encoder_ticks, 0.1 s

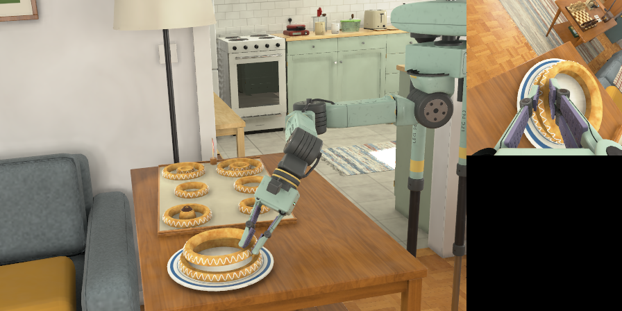R joints 28 89 -87 83 -123 68 21, 951 156 73, 64 7 -77, 52 -78 36, 17. Torso joints 617. Base. Camera 1523 1100 614, -47 -83 -29, -86 51 -5
2364,3063,1062,2993,652,2820,2282,17,617,0,0,2048

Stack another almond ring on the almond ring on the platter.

2360,3061,1047,2997,634,2824,2289,12,617,0,0,2048
